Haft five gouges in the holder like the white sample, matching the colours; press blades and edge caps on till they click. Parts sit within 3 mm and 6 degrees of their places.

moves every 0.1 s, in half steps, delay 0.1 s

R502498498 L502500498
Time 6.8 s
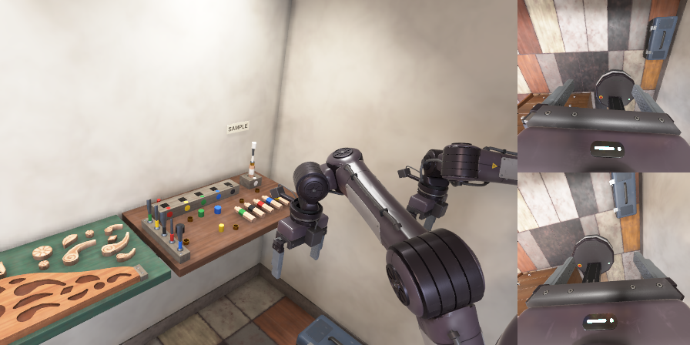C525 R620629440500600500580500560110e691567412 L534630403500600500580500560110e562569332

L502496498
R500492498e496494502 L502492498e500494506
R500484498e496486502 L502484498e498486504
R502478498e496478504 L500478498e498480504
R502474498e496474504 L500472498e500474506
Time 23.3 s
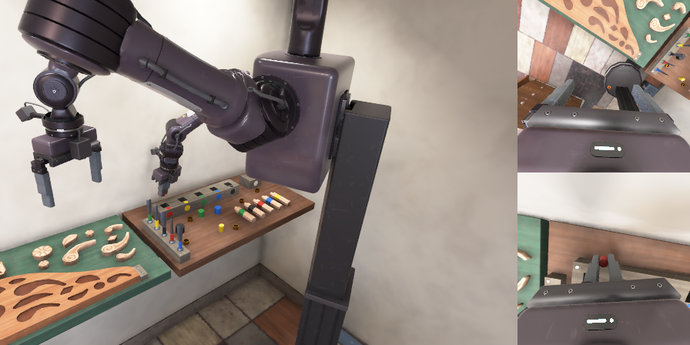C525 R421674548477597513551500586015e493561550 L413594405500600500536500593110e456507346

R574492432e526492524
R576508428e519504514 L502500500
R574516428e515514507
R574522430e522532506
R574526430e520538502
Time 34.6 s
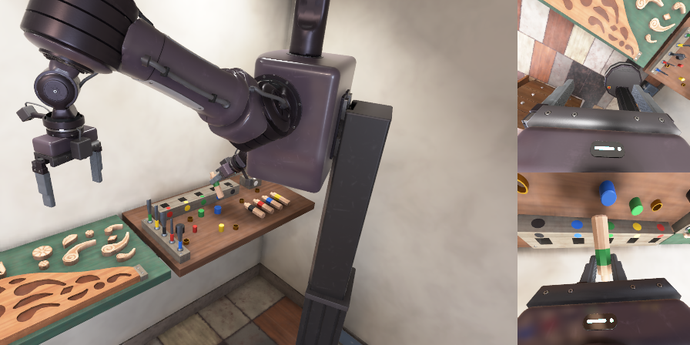C525 R468661560436570531450493414025e555554571 L413594405500600500536500593110e455506346

R461482513521492532500
R461492511521494532500
R461500509521494532500
R461506509520494530500
R467508505516494525500
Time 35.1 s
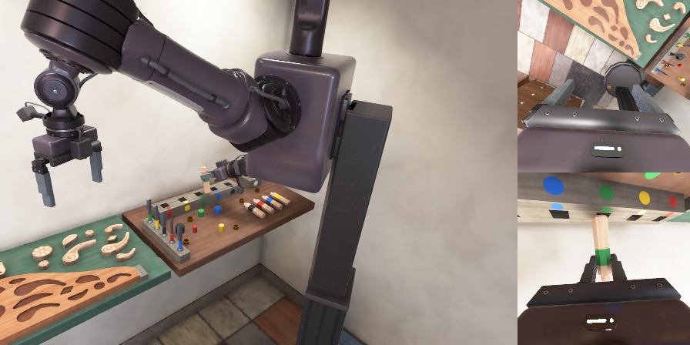C525 R457658563417542538457497410025e544567568 L413594405500600500536500593110e455507346

R478508504512496519500e480550476
R490504503507498511500e495530484
R500500500
hold
hold
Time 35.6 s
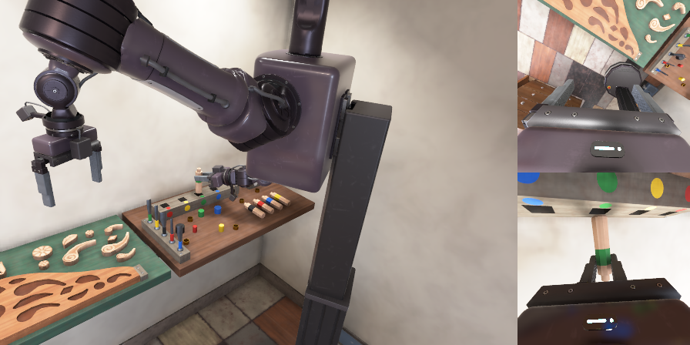C525 R452660565411526538461500408025e539577563 L413594405500600500536500593110e455506346

hold
hold
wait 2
R500500498
R500504498498500502500
R500514498
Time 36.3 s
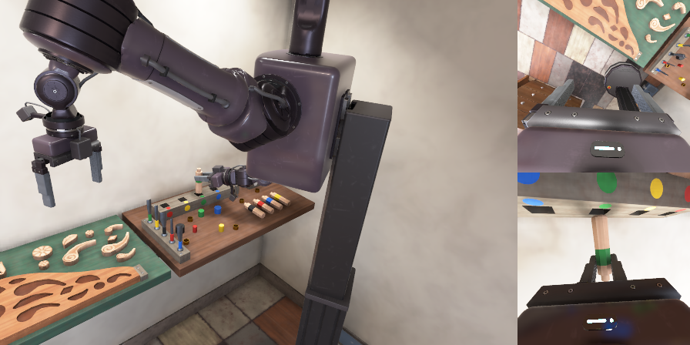C525 R452660564411526538461500408025e539577563 L413594405500600500536500593110e455506346

R500524498
R500532498
R504544498
R500538500
R502526498
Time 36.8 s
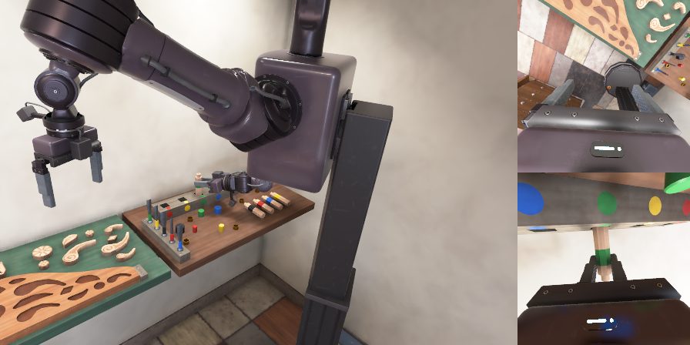C525 R452667564411525538461499408025e537583560 L413594405500600500536500593110e455506346

R502512498500502500500
hold
hold
hold
R500498498500500500510
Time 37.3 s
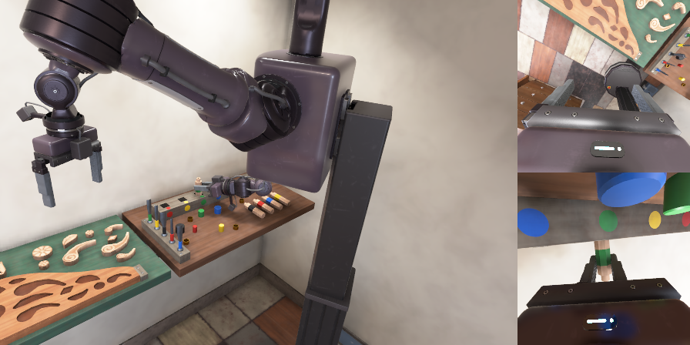C525 R452671564411526538460499408025e536586558 L413594405500600500536500593110e455506346

hold
hold
hold
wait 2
R504498498
R516496495
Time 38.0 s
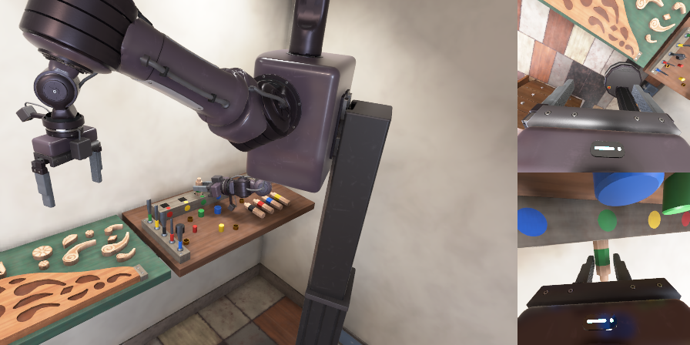C525 R451671564411526538460499408035e536585558 L413594405500600500536500593110e455506346

R529494490498500498500
R541496489493502489500
R547500490488504481500
R547504494482506474500
R545508496480506472500
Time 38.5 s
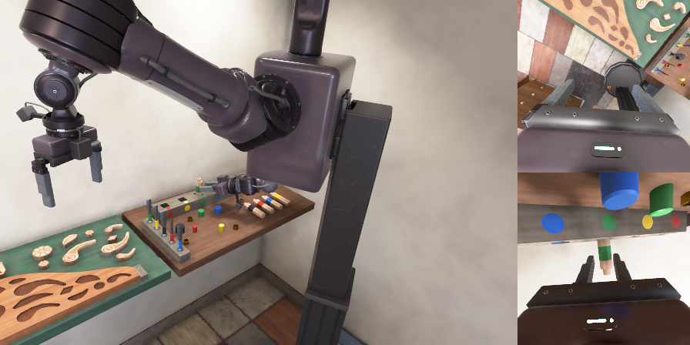C525 R459670562414535538458497409035e541580562 L413594405500600500536500593110e455506346

R543508496480506470500
R547508494480506470500
R545506494478506470500
R545508496478508470500
R545508496480508470500
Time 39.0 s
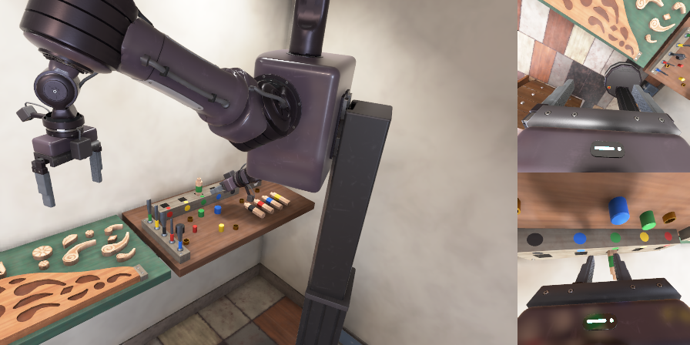C525 R471673561430564533451493413035e551565568 L413594405500600500536500593110e455506346

R545508496480506470500
R545508496478506470500
R545508496478506470500
R545508494479506468500
R545508494479506468500
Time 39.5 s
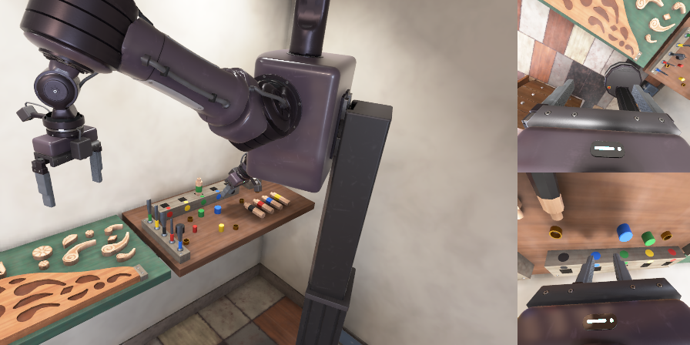C525 R483675560453585523443491418035e558555570 L413594405500600500536500593110e455506346

R545506494481506468500
R547506496481508468500
R545504494479508468500
R545504494478506470500
R543504494480506470500e472506504
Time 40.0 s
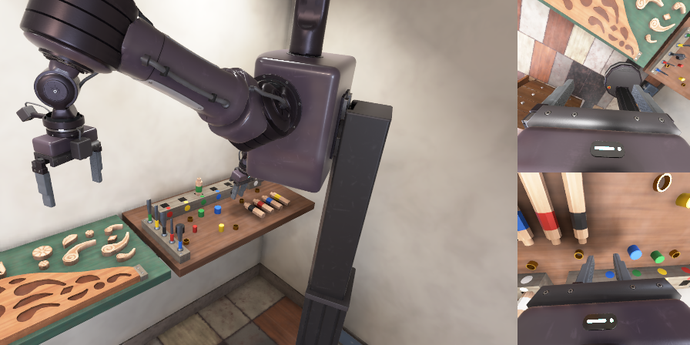C525 R495677559482598507435493424035e557553570 L413594405500600500536500593110e455506346

R545504494481506468500e465504505
R541502493478506470500e466510503
R541502493480506470500
R535502493484506475500
R527500494488504481500
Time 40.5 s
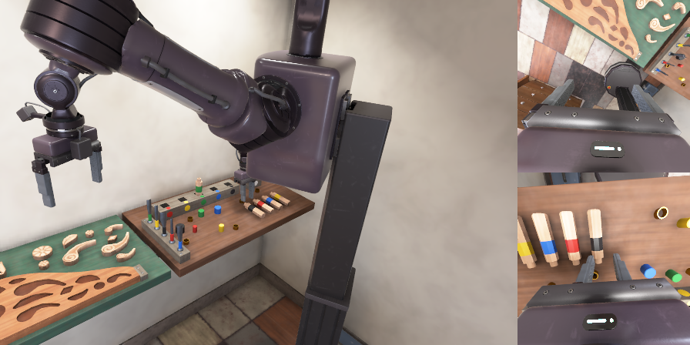C525 R506678558509599488430498429035e550555571 L413594405500600500536500593110e455507346

R516498497493502489500
R506498499
hold
hold
hold
hold
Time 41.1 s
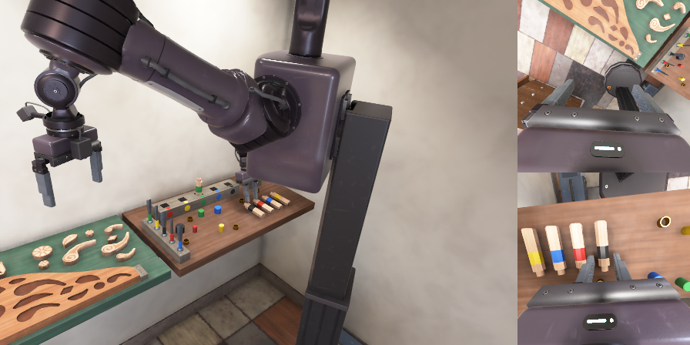C525 R510678557518597481428500431035e547556571 L413594405500600500536500593110e455507346

hold
R502514498
R504528498
R506536499
R502538500
R502536498
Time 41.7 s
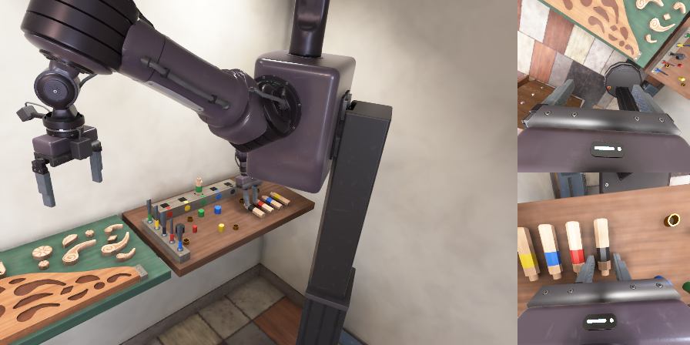C525 R510685557518597481428500431035e545559571 L413594405500600500536500593110e455507346

R502528498
R502514498500498500500
hold
hold
R502498498500500500478
hold
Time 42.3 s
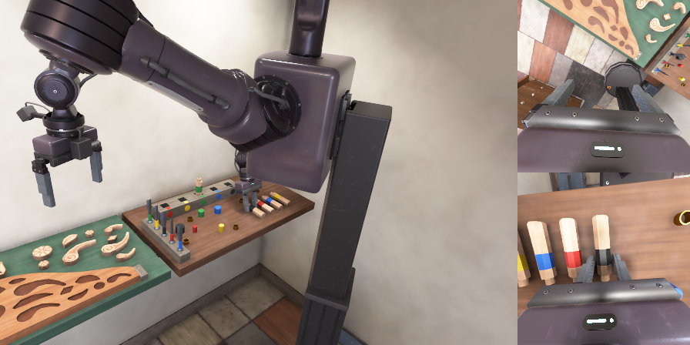C525 R510690557518597481429500430035e542562570 L413594405500600500536500593110e455507346

hold
hold
hold
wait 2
R502484498
R500470500502500502500
